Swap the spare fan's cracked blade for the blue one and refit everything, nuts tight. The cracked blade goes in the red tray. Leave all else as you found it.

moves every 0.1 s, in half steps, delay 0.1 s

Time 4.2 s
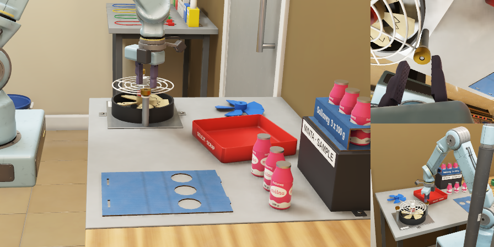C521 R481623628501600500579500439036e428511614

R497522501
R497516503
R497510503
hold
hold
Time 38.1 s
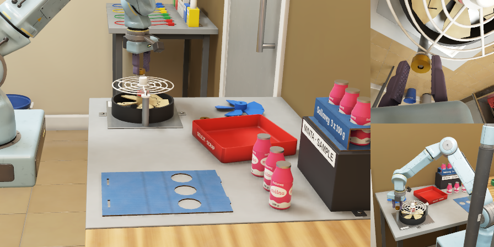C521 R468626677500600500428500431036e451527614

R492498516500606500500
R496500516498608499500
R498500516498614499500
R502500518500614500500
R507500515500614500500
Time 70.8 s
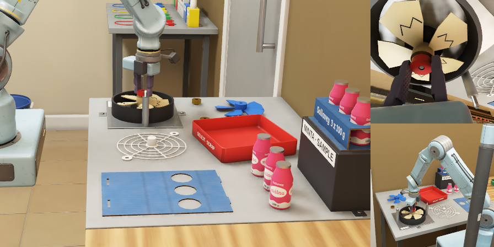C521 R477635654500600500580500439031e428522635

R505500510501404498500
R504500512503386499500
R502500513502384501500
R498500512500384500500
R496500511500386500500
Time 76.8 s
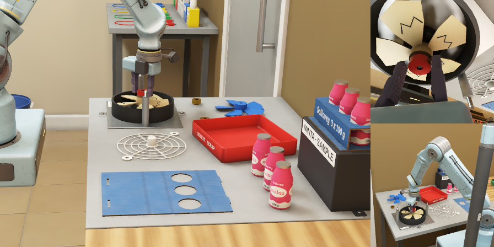C521 R478635653500600500580500440040e425523639

R500500500
R499500502500498500486
R499500502500492500500
R499500504500482500500
R499500508500450500500
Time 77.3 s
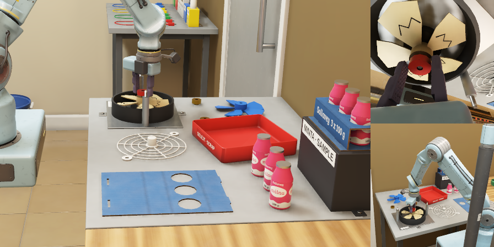C521 R477635654500600500582500442031e425523639

R505500510500414500500
R504500512500394500500
R502500513500386500495
R500498513502386501500
R498498512502388501500
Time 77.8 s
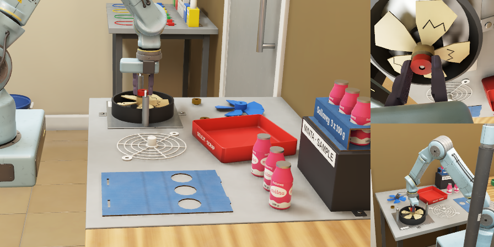C521 R478635657500600500597500526029e431522632

R494498511500386500500
R492498510500384500500
R491498507502386501500
R490498505502384501500
R489498500503386499500
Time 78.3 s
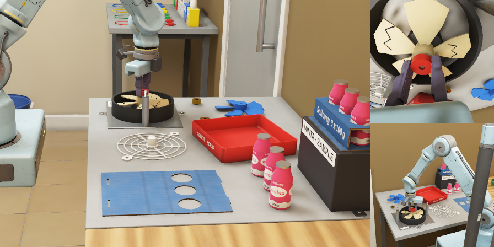C521 R475635659500600500524500597029e436521624

R490498498503386499500
R489498496501384498500e526498463
R492498493503386499500e527500461
R493498491502386501500e524500462
R495498490500388500500
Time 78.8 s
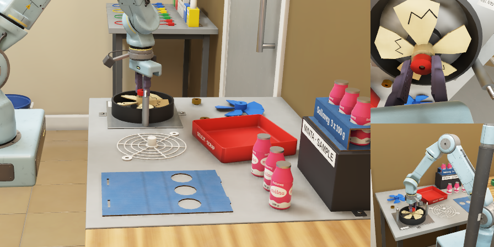C521 R471635658500600500426500567029e443521615

R498498489502386501500
R500498487502384501500
R503498486502386501500
R505498487502386501500
R509496488502390501500
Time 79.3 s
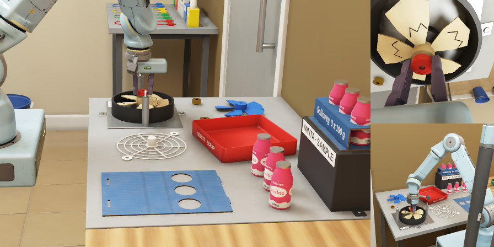C521 R471635654500600500405500468029e449522605

R510496489502390501500
R512496491502394501500
R513496494501394498500
R510496495501418498500
R507496498502458501500
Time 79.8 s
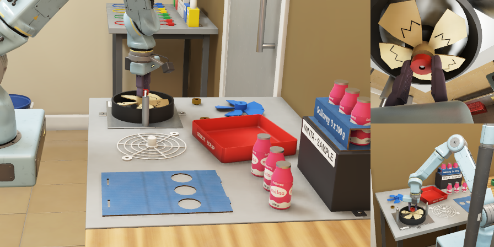C521 R473635652500600499469500405029e455526598

hold
hold
R499496496501508498510
R497496490501520498500
R492498493500554500500
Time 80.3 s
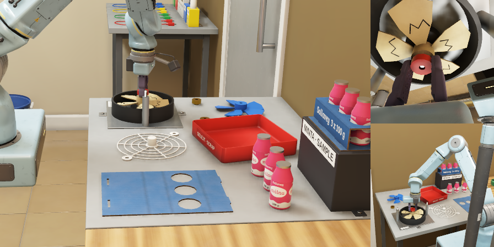C521 R474635652501600500484500401033e456526597

R486500503502586501500
R483502511500602500500
R485500512500608500500
R488500515500610500500
R492500516500612500500
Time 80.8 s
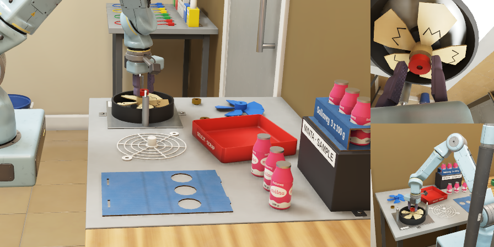C521 R470635653500600500416500446039e449521605

R495500519500616500500
R500500519500616500500
R504500518500612500500
R508500518500614500500e484502532
R512500515499616502500
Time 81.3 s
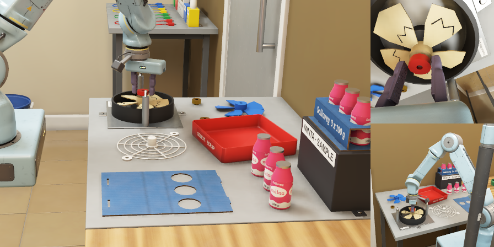C521 R470634658501600500413500549039e442520615

R515500512499616502500
R516500510500614500500
R517502506500612500500
R519500500500612500500
R518500496500612500500
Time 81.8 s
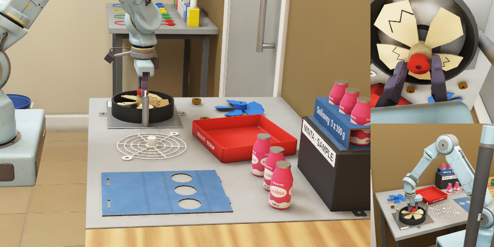C521 R474635660500600500503500600039e437521624

R517500493500614500500
R516500491499614502500
R514500486499614502500
R508500484498612499500
R504502482498610499500
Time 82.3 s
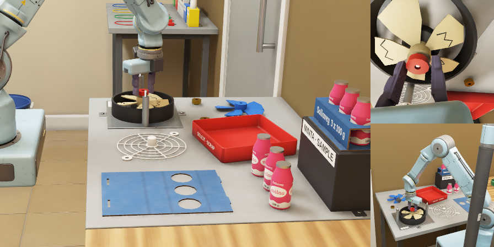C521 R479634658500600500590500543039e431522632

R502502482500612500500
R498500482500614500500
R491500484500614500500
R491500490500580500500
R498500495500530500500
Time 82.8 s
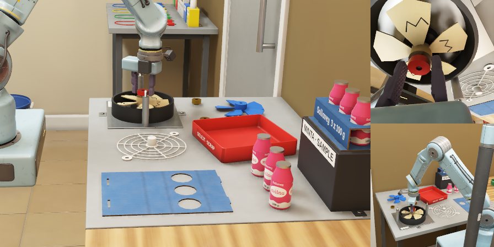C521 R478635654500600500587500451039e425523638

R500500500500506500500
R500500500
R500500500500498500487
R499500502500492500500
R499500504500482500500
